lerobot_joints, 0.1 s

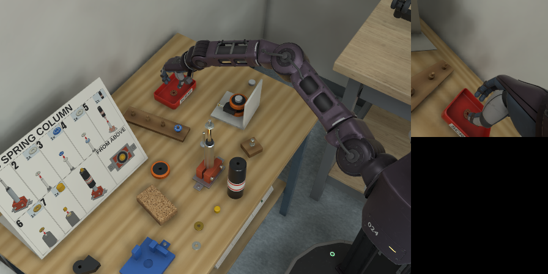R joints 41 104 -75 55 105 -32 19, 232 -777 90, 2 -6 -100, 45 -89 6, 31, tips 12 18 105, 20 61 105, 5 61 105, -8 34 55, -18 33 50. Torso joints 542. Base. Camera 752 194 1283, -33 -50 -80, -83 55 0
{"j1.pos": 40.9, "j2.pos": 104.3, "j3.pos": -74.6, "j4.pos": 54.7, "j5.pos": 105.3, "j6.pos": -31.7, "j7.pos": 19.4, "grip.pos": 38, "thumb_x.pos": 12.3, "thumb_y.pos": 17.8, "thumb_z.pos": 104.7, "index_x.pos": 20.3, "index_y.pos": 61.4, "index_z.pos": 105.5, "middle_x.pos": 5.4, "middle_y.pos": 61.4, "middle_z.pos": 105.4, "ring_x.pos": -8.2, "ring_y.pos": 34.0, "ring_z.pos": 55.5, "little_x.pos": -17.9, "little_y.pos": 32.6, "little_z.pos": 49.8, "t1.pos": 541.8, "forward.pos": 0.0, "left.pos": 0.0, "turn_left.pos": 0.0}

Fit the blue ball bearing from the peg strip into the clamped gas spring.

{"j1.pos": 44.9, "j2.pos": 107.8, "j3.pos": -75.8, "j4.pos": 62.8, "j5.pos": 108.7, "j6.pos": -31.7, "j7.pos": 9.7, "grip.pos": 38, "thumb_x.pos": 12.7, "thumb_y.pos": 17.4, "thumb_z.pos": 104.7, "index_x.pos": 20.2, "index_y.pos": 61.4, "index_z.pos": 105.4, "middle_x.pos": 5.4, "middle_y.pos": 61.5, "middle_z.pos": 105.4, "ring_x.pos": -8.2, "ring_y.pos": 34.2, "ring_z.pos": 55.4, "little_x.pos": -17.6, "little_y.pos": 32.7, "little_z.pos": 49.6, "t1.pos": 541.8, "forward.pos": 0.0, "left.pos": -0.1, "turn_left.pos": 0.0}
